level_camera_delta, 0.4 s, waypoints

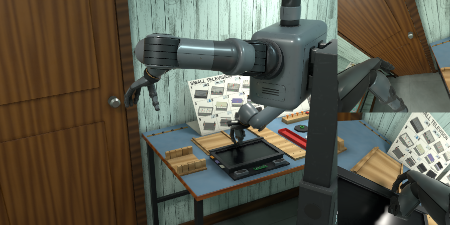R 285 925 1757, 3 100 -6, -21 7 98, 4, tips 17 32 107, 25 60 110, 6 45 65, -14 43 58. L -122 582 1463, -1 100 0, 81 0 -59, 96, tips 17 13 122, 29 -106 123, 6 -107 125, -18 -107 121. Base. Camera 968, -2 39 92, 100 5 0

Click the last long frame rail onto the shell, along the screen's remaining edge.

R501498501500500500496t504523488i498478484m500500500r500500500 L499500501500500500500
